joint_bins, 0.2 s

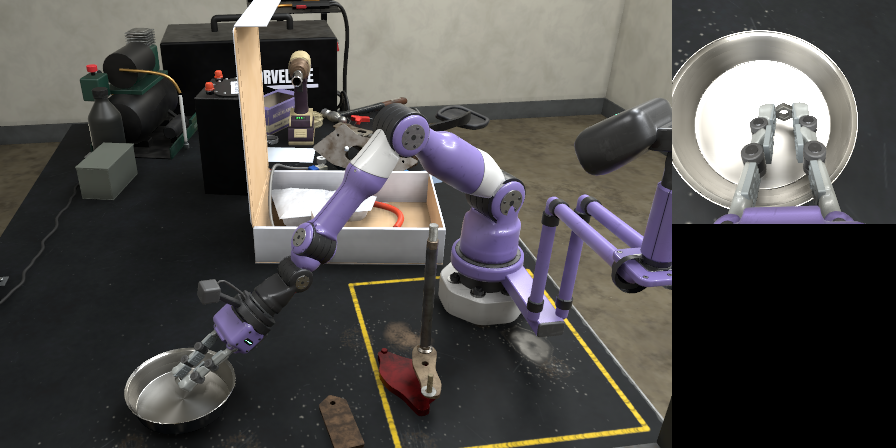R joints -19 47 97 0 -19 169, 495 168 39, 78 26 -57, 42 -89 16, 13. Camera 385 883 658, -12 -87 -48, -99 14 0

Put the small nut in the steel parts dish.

128 130 127 128 126 128 79
